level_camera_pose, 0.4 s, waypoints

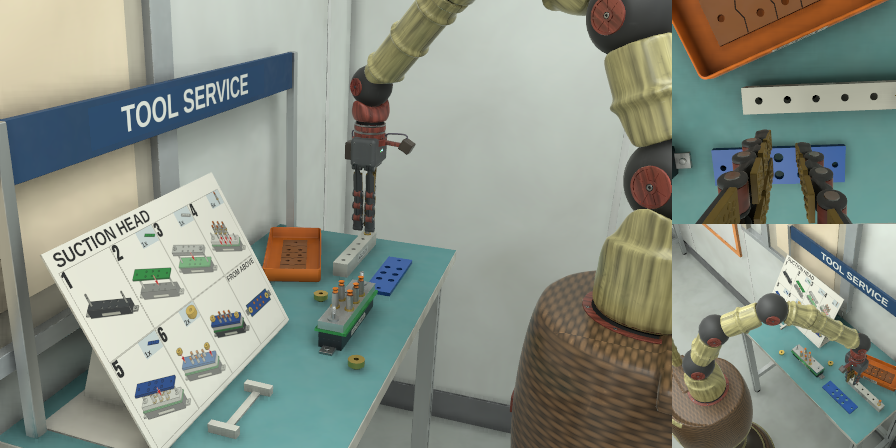R 76 488 1398, 0 100 -1, 34 1 94, 21. Base. Camera 605, 1 34 94, 100 -3 0
R519622599500600499534501594021 B500500500

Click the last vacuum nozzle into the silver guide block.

R522626633500600500534500594021
